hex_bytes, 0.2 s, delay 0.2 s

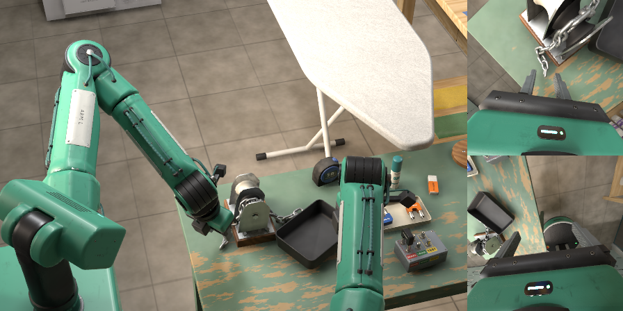R 205 1200 987, 0 100 0, 23 0 -97, 110. L -69 1382 1204, 20 94 29, 81 0 -58, 38. Camera 1449, -2 69 73, 100 3 0

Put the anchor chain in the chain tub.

8008008008008008000007EA7F7890800800800A81
